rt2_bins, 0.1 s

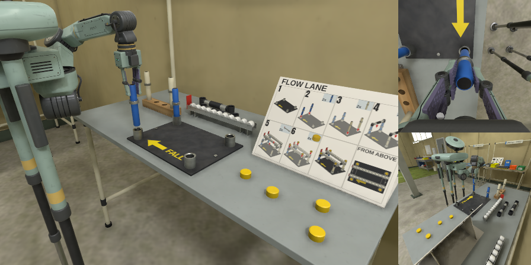R 476 -42 215, 0 0 -100, -100 2 0, 26. Base. Camera -47 -928 485, 64 64 -42, 70 -71 -2

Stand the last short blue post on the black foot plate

0 128 127 124 128 128 128 253 128 128 128
